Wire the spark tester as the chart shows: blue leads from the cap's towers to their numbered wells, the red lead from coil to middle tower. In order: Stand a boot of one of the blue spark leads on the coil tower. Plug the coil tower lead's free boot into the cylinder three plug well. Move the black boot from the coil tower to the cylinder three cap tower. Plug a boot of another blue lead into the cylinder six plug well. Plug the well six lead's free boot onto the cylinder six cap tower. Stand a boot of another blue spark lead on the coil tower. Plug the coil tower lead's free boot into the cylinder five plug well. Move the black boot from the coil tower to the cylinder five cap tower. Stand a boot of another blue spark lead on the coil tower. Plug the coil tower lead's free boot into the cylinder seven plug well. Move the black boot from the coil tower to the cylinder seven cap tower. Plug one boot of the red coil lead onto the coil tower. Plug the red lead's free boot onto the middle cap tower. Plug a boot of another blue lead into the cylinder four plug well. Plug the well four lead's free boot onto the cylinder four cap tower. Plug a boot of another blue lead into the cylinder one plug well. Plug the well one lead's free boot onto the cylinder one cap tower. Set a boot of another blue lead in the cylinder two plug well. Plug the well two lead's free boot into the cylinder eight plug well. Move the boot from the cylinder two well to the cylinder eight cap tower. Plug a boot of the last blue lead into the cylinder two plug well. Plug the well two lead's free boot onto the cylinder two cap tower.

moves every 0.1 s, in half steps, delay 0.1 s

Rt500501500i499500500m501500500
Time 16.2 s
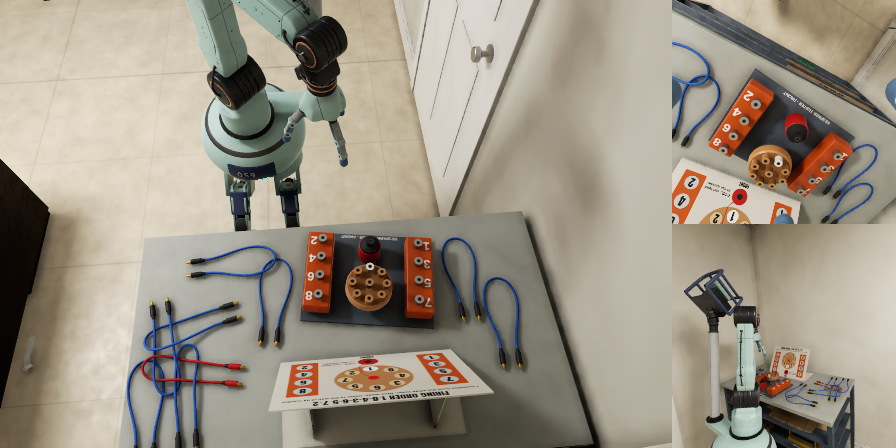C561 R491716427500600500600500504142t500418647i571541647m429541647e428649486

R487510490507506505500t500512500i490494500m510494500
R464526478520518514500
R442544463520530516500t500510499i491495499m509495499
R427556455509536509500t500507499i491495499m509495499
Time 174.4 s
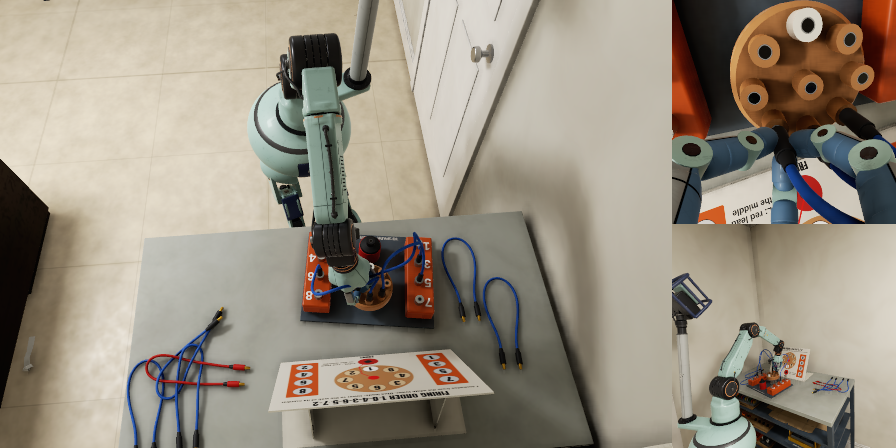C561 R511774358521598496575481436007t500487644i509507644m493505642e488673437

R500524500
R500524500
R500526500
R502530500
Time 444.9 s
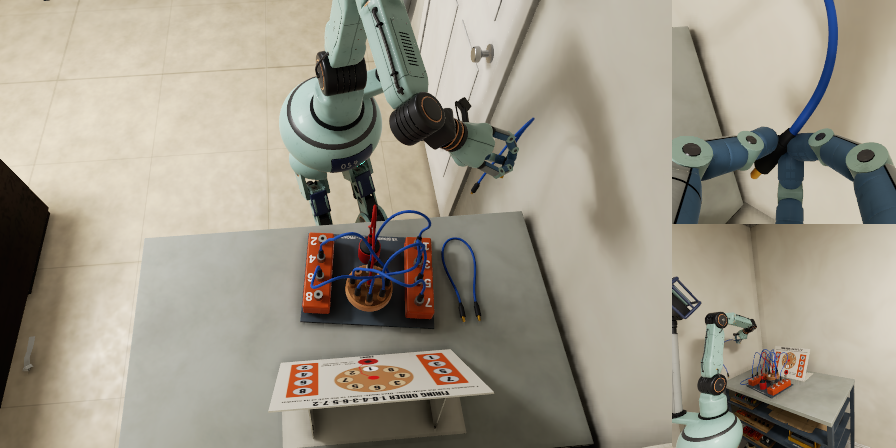C561 R583705403584554508547434442006t500487644i506508644m496508642e511652479

R389514543517528468500
R384516536513536473500
R383518526510540479500
R386520514508542485500
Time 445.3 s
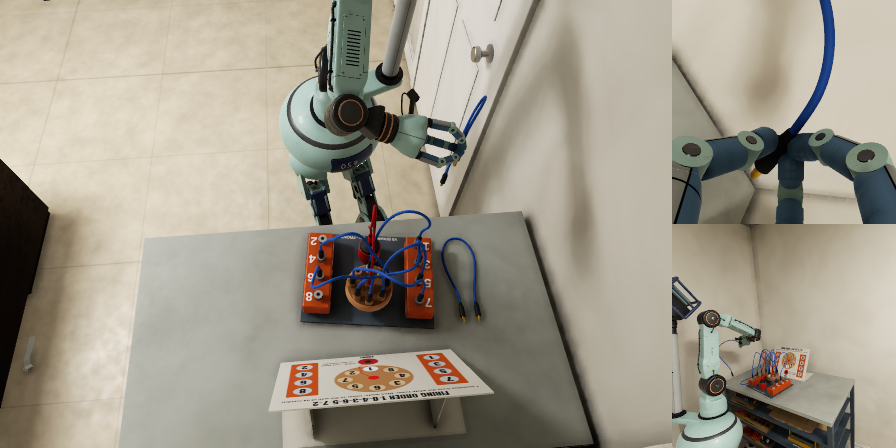C561 R559706410594531491515433428006t500487644i506508644m496508642e508649492

R389518502505542490500
R392518493505540494500
R397520487504538498500
R403520484504534498500
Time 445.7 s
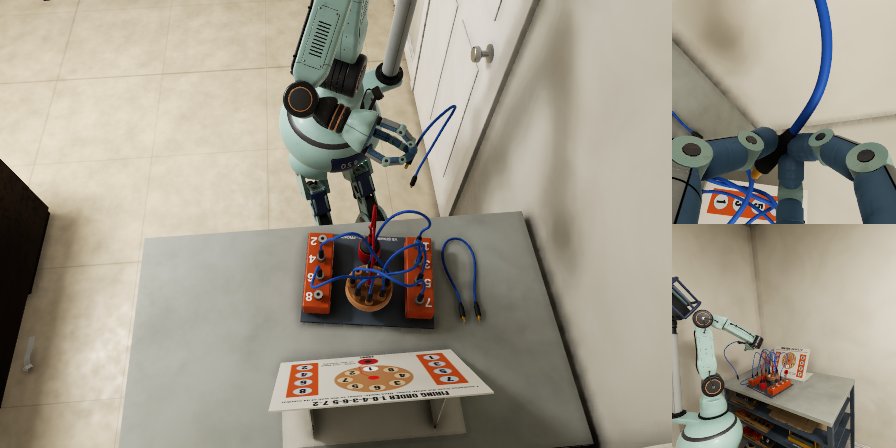C561 R535710410589525463487434426006t500487644i506508644m496508642e510649499

R414518481504528498500
R418520473506524499500
R425520470508520499500
R448516476506512499500
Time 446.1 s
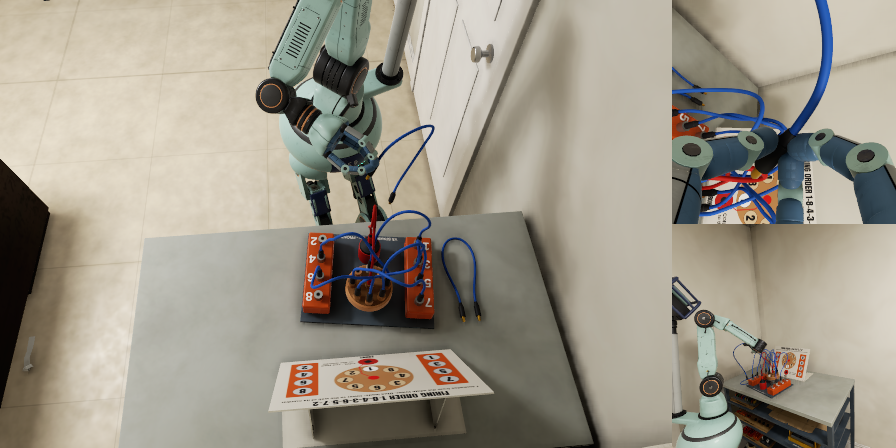C561 R516714404580525446471437428006t500487644i506508644m496508642e510649496

R473510487502506498500
R488504495t500532477i467477464m529477467
Rt500527482i472480472m525480475
Rt500525485i474481477m522482479
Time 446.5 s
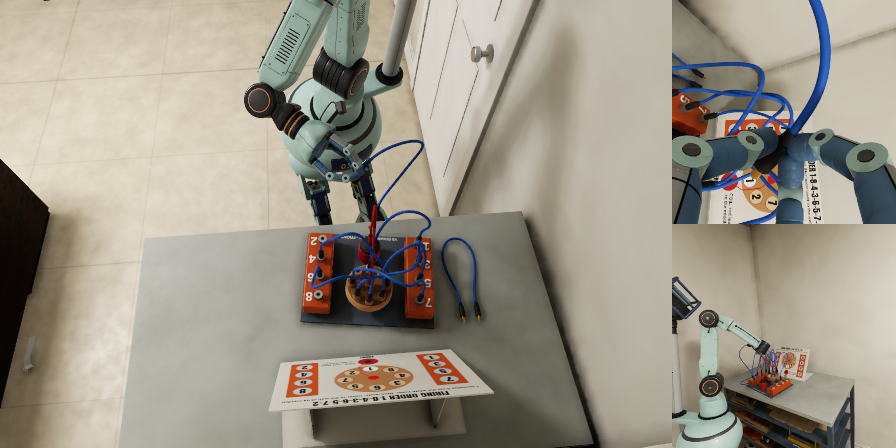C561 R510715401578525443468438428006t500487644i506508644m496508642e506649491

hold
Ri474481476
hold
hold
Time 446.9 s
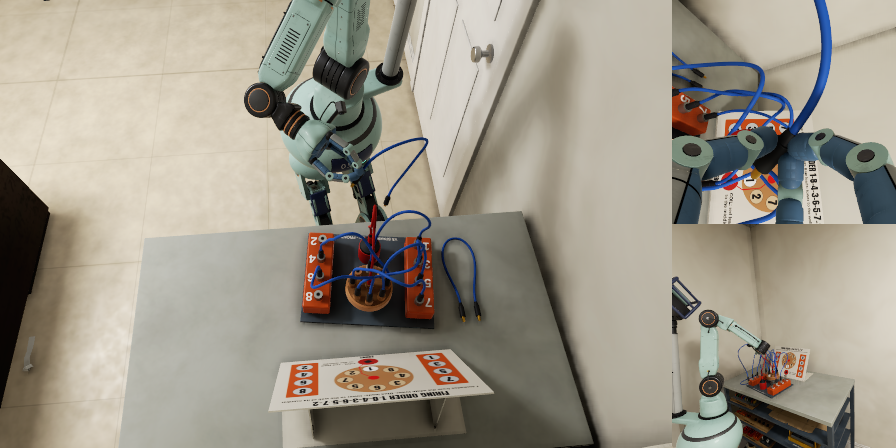C561 R510715401578525443468438428006t500486645i507508644m496508642e506649491

hold
hold
R500514498
R500528496
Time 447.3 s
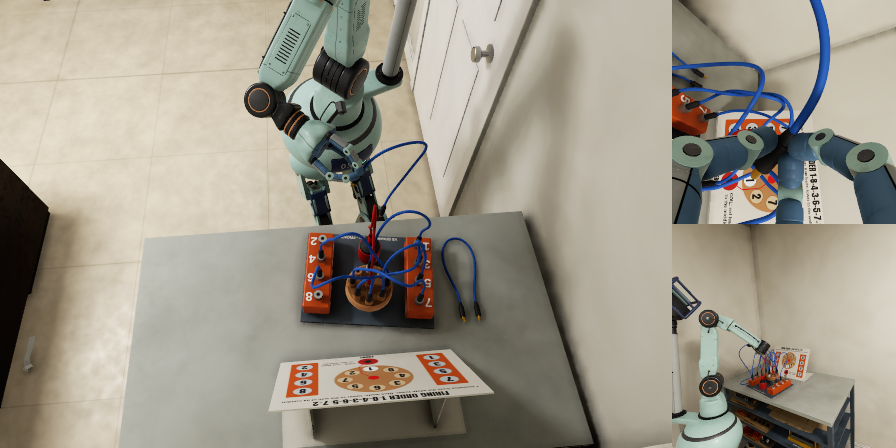C561 R510715401578525443468438428006t500486645i507508644m496508642e506649491

R498536496t500527482i472480473m524481476
R498540496502502500500t500530479i469478468m527479471
R500546496t500533476i466477463m530477466
R500552496502500498500t500534474i465476460m531476463
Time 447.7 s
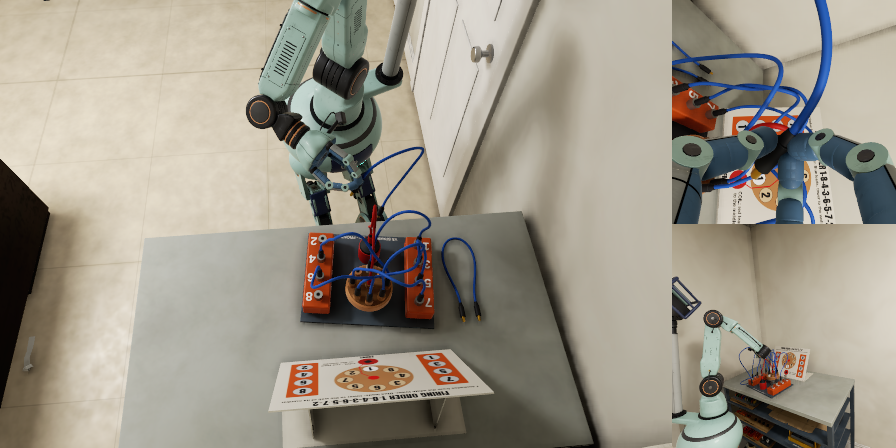C561 R510724400578526443467439428006t500486645i506508644m496508642e503650486

R498560496502502496500
R498564498502502496500
R498564500504502496500
R498566500505504494500
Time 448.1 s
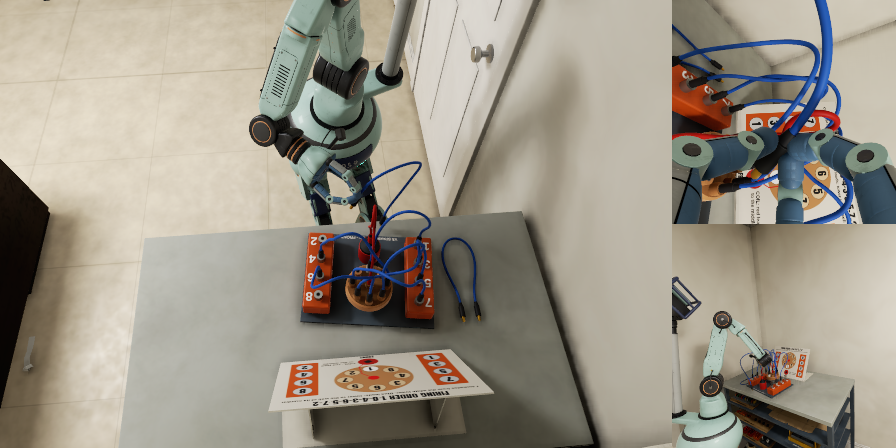C561 R510737400578524442465441427006t500487644i506508644m496508642e497653476

R494568499507506493500
R490568501509506489500
R482568502512508485500t500532477i467477464m529477467
R476566501514510481500t500528482i472480472m525480475
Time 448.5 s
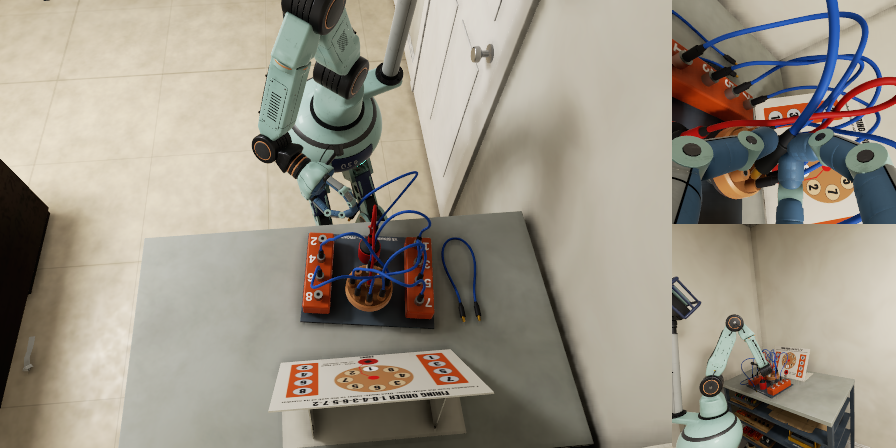C561 R508752399577522440458448426006t500487644i506508644m496508642e488659463

R472562503517512476500t500525485i474481476m522481479
R466554502519512472500
R461548504519512470500
R459542504519512472500
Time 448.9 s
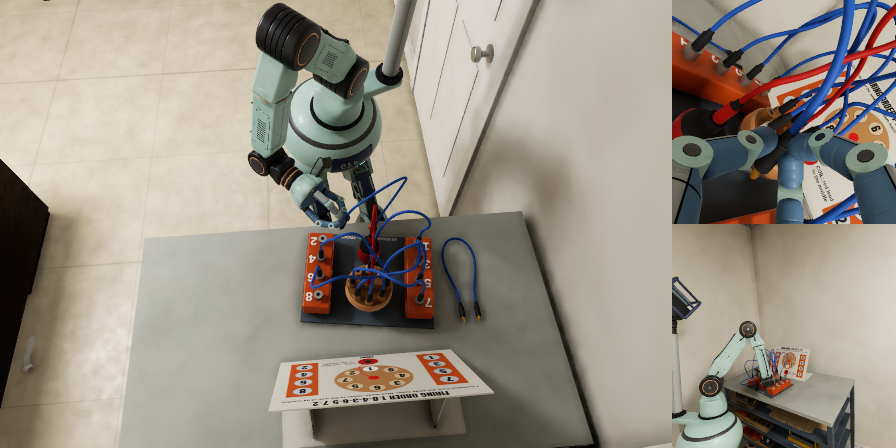C561 R501765400575515436443467425006t500486645i506508644m496508643e475670451

R460534502517510474500
R462526502512508477500
R466518502510506483500
R470512503507504489500
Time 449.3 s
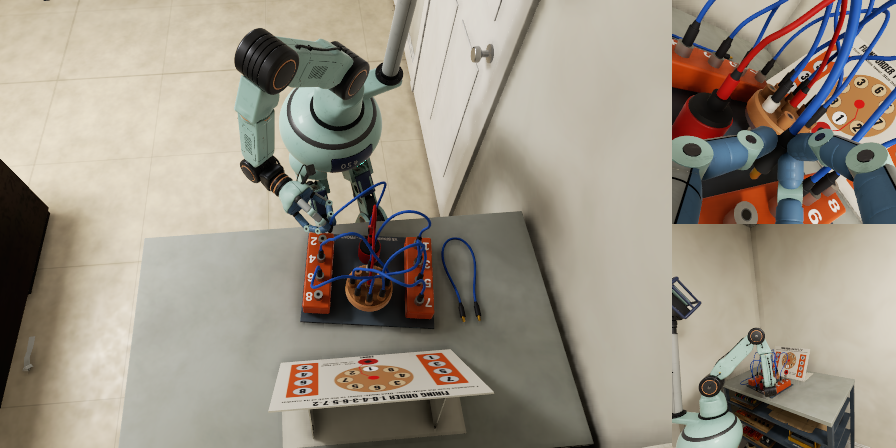C561 R492772400573508432433487426006t500486645i506508644m496508643e463680445

R480510502
R486506501
R492502499
R498500500500500498500
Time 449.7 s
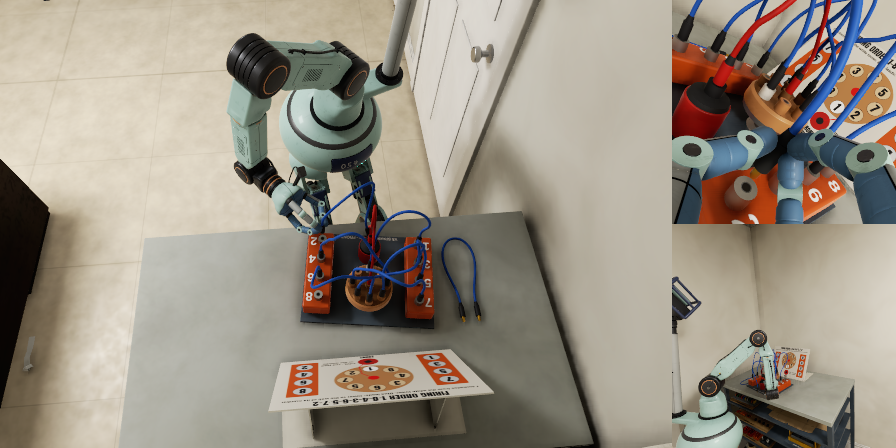C561 R488773400573508432432491427006t500486645i506508644m496508643e459683445

hold
hold
R500512498
R501522494498500500500
